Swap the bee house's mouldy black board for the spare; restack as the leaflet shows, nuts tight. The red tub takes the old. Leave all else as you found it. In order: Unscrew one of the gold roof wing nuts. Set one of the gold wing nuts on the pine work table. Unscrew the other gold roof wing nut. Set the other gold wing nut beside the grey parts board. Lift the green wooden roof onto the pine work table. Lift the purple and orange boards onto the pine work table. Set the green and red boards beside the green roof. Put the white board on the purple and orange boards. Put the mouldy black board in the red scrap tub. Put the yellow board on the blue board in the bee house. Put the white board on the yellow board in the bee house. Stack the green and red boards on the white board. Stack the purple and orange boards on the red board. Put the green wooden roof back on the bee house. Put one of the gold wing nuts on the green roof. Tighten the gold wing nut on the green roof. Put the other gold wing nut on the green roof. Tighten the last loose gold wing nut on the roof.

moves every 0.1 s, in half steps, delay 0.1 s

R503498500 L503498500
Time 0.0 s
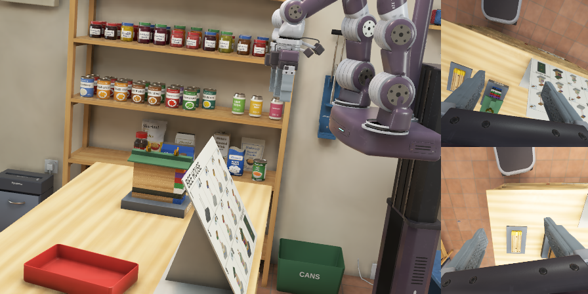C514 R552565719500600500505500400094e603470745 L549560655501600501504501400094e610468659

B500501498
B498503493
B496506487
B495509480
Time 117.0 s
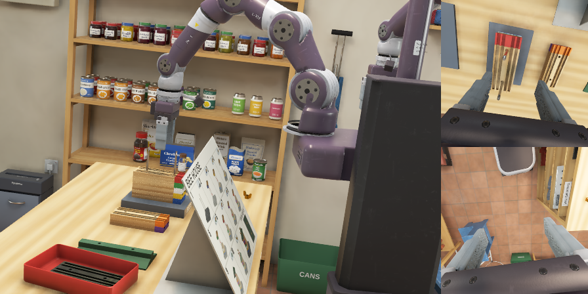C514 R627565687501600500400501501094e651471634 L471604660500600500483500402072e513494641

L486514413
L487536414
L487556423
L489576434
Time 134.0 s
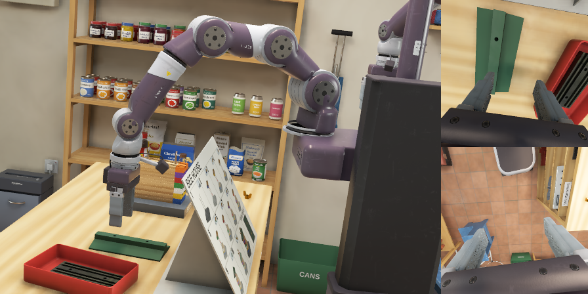C514 R627565687501600500400501501094e651471634 L456631581500600499482499402061e497518594

L517500531
L522502542501502501500
L525504545
L521512538
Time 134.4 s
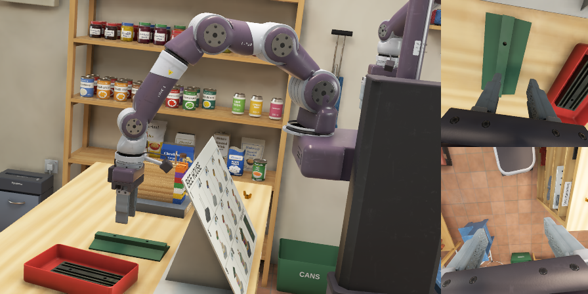C514 R627565687501600500400501501094e651471634 L459632587500600500482499402044e497516598

L513522523
L505540512
L503552503
L503552500
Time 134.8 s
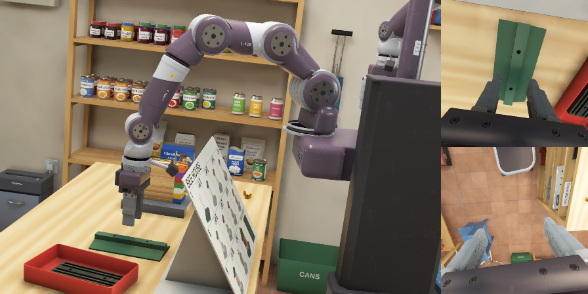C514 R627565687500600500400500501094e651471634 L461638591500600500482500402044e495521600

L503544500
L501532501
L501524501
L503512500
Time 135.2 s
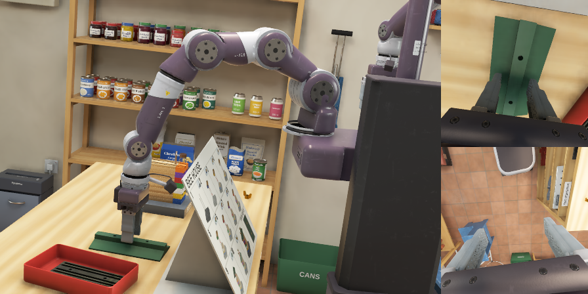C514 R627565687500600500400500501094e651471634 L461647592500600500482500402044e493528599

hold
hold
hold
L501498499500500500468
hold
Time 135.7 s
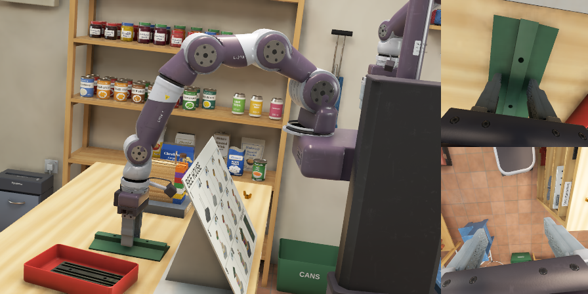C514 R627565687501600500400501501094e651471634 L461648591500600500482500402044e493529599

hold
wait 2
L501494501
L501478501
L503458500
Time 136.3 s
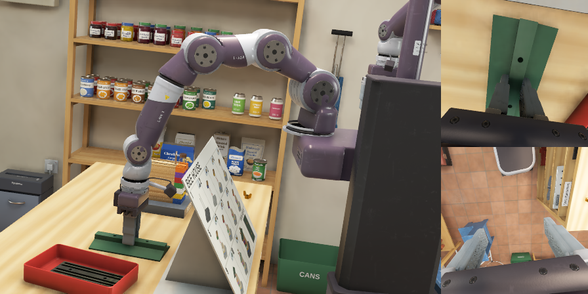C514 R627565687501600500400501501094e651471634 L461648591500600500482500402021e494527599

L503436503
L505420509
L504418526
L507424547
